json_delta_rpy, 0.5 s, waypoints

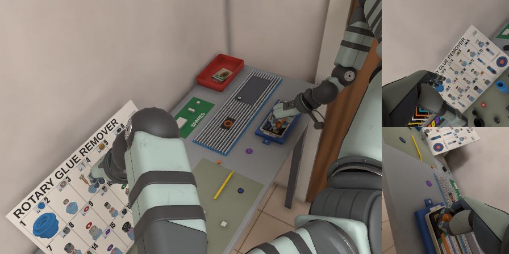R 357 -264 35, 16 -6 -98, 92 38 13, 0, tips 10 34 104, 19 47 105, 5 40 103, -8 36 47. L 466 294 331, 0 0 -100, -100 0 0, 81, tips 13 10 103, 18 -89 104, 3 -89 105, -11 -90 102. Base. Camera 90 514 879, 45 -54 -71, -83 -54 -11

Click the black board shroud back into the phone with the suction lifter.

{"right": {"position": {"x": -3.2, "y": -4.4, "z": -17.1}, "rotation": {"roll": -0.6, "pitch": 0.8, "yaw": 0.2}, "thumb": {"thumb_x": 3.0, "thumb_y": 11.3, "thumb_z": -4.1}, "index": {"index_x": -1.5, "index_y": -7.7, "index_z": -2.9}, "middle": {"middle_x": -0.1, "middle_y": -3.3, "middle_z": -1.8}, "ring": {"ring_x": 0.0, "ring_y": 0.0, "ring_z": -0.1}}, "left": {"position": {"x": 1.2, "y": -0.3, "z": -0.3}, "rotation": {"roll": 0.0, "pitch": 0.1, "yaw": 0.0}}, "base": {"forward": 0.0, "left": 0.1, "turn_left": 0.0}}
